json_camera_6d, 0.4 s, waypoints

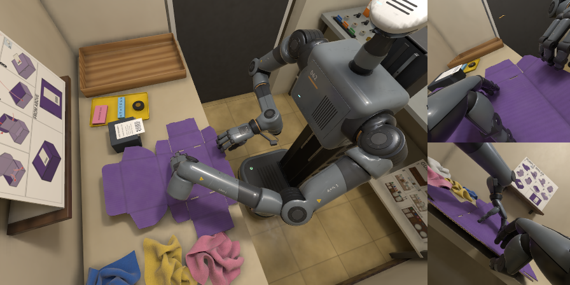R 55 27 916, -48 54 69, -82 2 -58, 31, tips 17 25 123, 26 72 125, 6 72 125, -15 74 121. L -105 107 896, 16 33 93, 43 82 -36, 96, tips 17 13 122, 29 -106 123, 6 -107 125, -18 -107 121. Base. Camera 857, 4 -49 -87
{"right": {"position": [0.055, 0.027, 0.916], "rotation": [0.327, 0.841, -0.430, -0.815, 0.021, -0.579], "gripper": 0.031, "thumb": [0.017, 0.025, 0.123], "index": [0.026, 0.072, 0.125], "middle": [0.006, 0.072, 0.125], "ring": [-0.015, 0.074, 0.121]}, "left": {"position": [-0.105, 0.107, 0.896], "rotation": [0.887, -0.461, 0.015, 0.434, 0.824, -0.364], "gripper": 0.096, "thumb": [0.017, 0.013, 0.122], "index": [0.029, -0.106, 0.123], "middle": [0.006, -0.107, 0.125], "ring": [-0.018, -0.107, 0.121]}, "base": [0.000, 0.000, 0.000]}

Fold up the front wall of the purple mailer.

{"right": {"position": [0.055, 0.039, 0.937], "rotation": [0.325, 0.842, -0.431, -0.663, -0.123, -0.739], "gripper": 0.036, "thumb": [0.016, 0.020, 0.124], "index": [0.026, 0.073, 0.125], "middle": [0.006, 0.073, 0.125], "ring": [-0.015, 0.075, 0.121]}, "left": {"position": [-0.104, 0.114, 0.906], "rotation": [0.883, -0.470, -0.002, 0.435, 0.820, -0.371], "gripper": 0.089, "thumb": [0.015, 0.003, 0.124], "index": [0.029, -0.106, 0.123], "middle": [0.006, -0.107, 0.125], "ring": [-0.017, -0.099, 0.124]}, "base": [0.000, 0.000, 0.000]}
